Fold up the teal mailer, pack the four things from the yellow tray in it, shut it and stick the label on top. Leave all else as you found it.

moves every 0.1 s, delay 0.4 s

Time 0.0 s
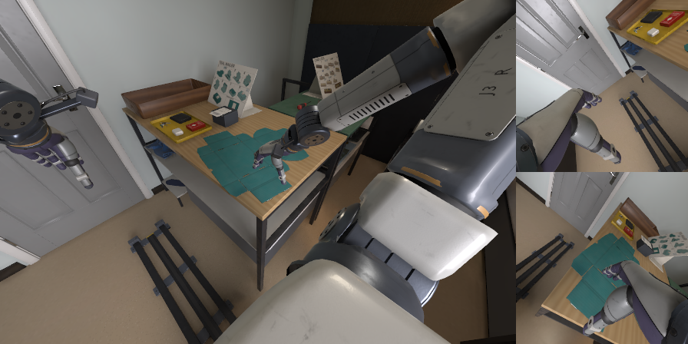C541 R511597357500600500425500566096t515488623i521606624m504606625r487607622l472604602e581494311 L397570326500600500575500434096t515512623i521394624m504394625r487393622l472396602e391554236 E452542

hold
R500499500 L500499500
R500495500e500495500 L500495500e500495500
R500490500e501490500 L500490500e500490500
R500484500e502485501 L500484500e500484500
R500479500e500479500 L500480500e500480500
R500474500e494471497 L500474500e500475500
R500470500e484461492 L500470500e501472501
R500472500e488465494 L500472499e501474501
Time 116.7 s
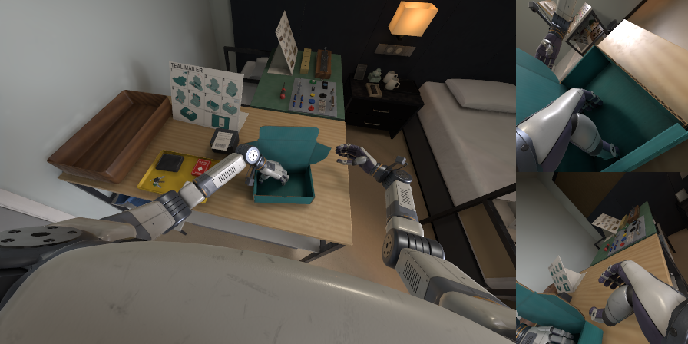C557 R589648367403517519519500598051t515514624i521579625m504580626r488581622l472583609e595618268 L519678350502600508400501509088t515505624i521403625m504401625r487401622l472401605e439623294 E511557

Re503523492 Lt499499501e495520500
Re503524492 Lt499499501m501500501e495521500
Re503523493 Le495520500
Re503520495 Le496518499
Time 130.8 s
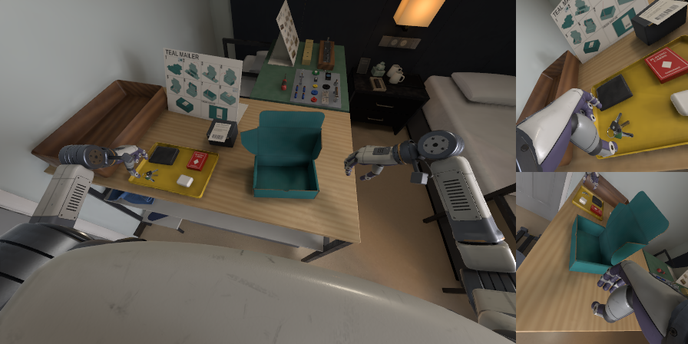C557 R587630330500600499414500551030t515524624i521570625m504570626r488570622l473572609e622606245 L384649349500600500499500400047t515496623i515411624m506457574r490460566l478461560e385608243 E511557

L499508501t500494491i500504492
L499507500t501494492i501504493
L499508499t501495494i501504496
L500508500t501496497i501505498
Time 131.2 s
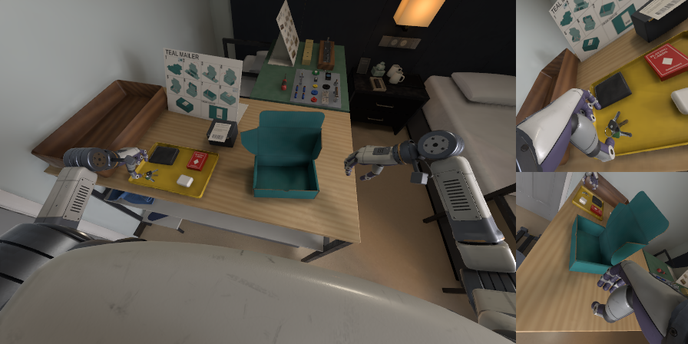C557 R587630330500600499414500551030t515524624i521570625m504570626r488570622l473572609e622606245 L384652350500600500500500400037t515489614i515419613m506457574r490460566l478461560e386609243 E511557

L500508500t500496498
L500508500t500495500i500505500
L499508500499499500500t500495500i500505500
L499508500t501491500i500505500
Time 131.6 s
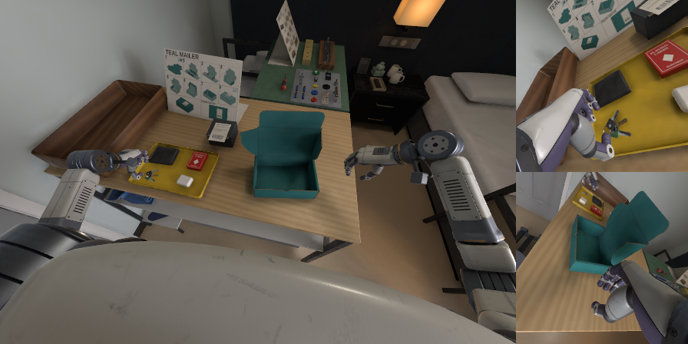C557 R587630330500600499414500551030t515524624i521570625m504570626r488570622l473572609e622606245 L383655349500600500500500400029t516483607i516423608m506457574r490460566l478461560e387609243 E511557

L499507501t501497500i501505500
L500508500t501492500i500505500
L500508500i501505500
L500508500t501494500i501505500
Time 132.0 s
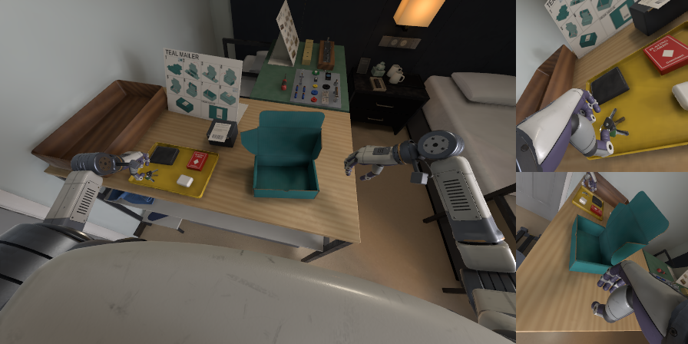C557 R587630330500600499414500551030t515524624i521570625m504570626r488570622l473572609e622606245 L383658349500600499501499400018t517476607i517430608m506457574r490460566l478461560e388610244 E511557

L499509500t500500499
L499512500t500501500i500503500
L500514500t500499500
L500513500t500499499i500504499m500500499r500500499l501500499
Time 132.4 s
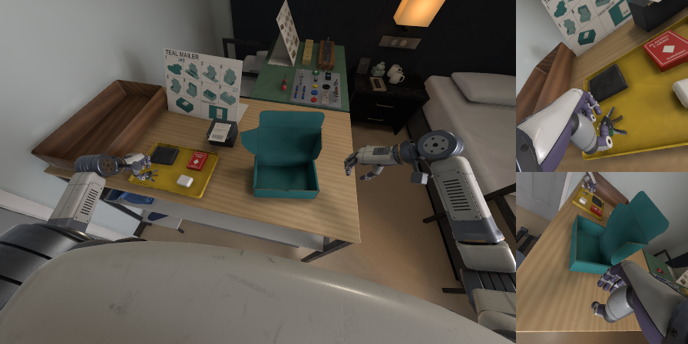C557 R587630330500600499414500551030t515524624i521570625m504570626r488570622l473572609e622606245 L383661350500600499501499400008t518469607i518436608m506457574r490460566l478461560e389611244 E511557

L501509500t500494497i501508497m500500497r500500497l501500497
L500504501t500499500i500499500m500500501r501500500l501500500
L500501505t500500501r500500501l500500501
L499500509t500502502m500500502
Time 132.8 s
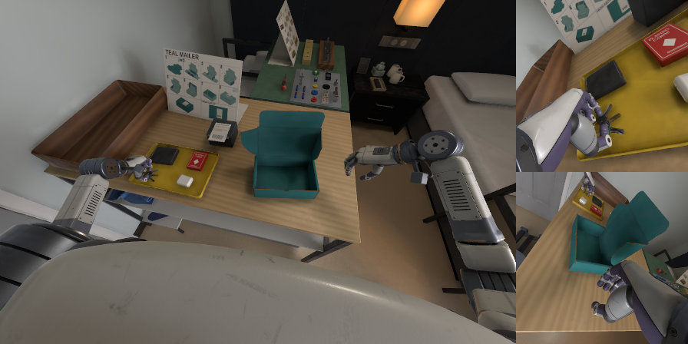C557 R587630330500600499414500551030t515524624i521570625m504570626r488570622l473572609e622606245 L383665350500600499501499400007t517469606i518438608m506457574r490460566l478461560e390612244 E511557

L500501513t500502501i499496502
L500501513
hold
L500499503
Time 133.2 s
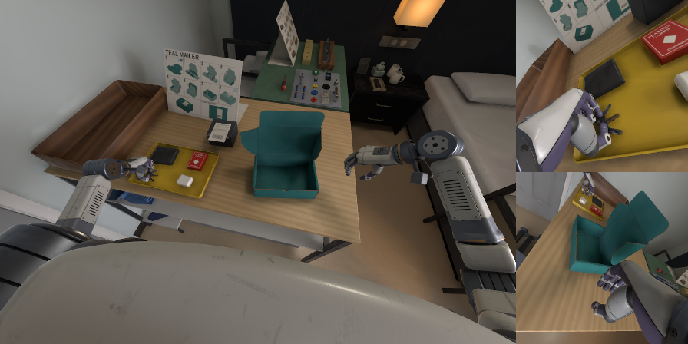C557 R587630330500600499414500551030t515524624i521570625m504570626r488570622l473572609e622606245 L383666351500600499501499400006t517468606i518438607m506457574r490460566l479461559e390613246 E511557

L500489500
L500480500i500500501
L500481500i500501500
L500490500t500499500i500502499
